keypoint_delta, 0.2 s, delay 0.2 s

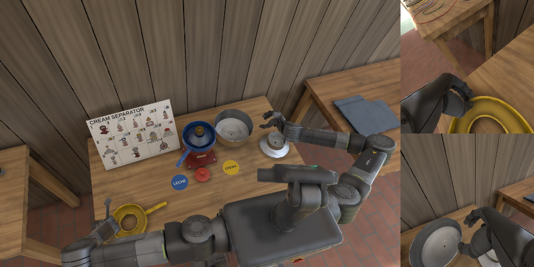R 330 1050 748, -58 76 29, 45 0 89, 44, tips 15 17 124, 24 76 125, 6 76 125, -10 41 66, -21 39 59. L -407 1263 303, 19 94 28, 97 -22 6, 0, tips 15 -37 124, 26 -48 124, 6 -50 125, -10 -41 61, -21 -40 54. Base. Camera 2040, 1 84 54, 100 -1 0

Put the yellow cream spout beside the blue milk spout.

R500500500498500496502500504t500500500i500499500m500500500r500500500l500500500 L518430528511499495502501498t504467484i494510495m498517490r500500497l500500498 B500500500
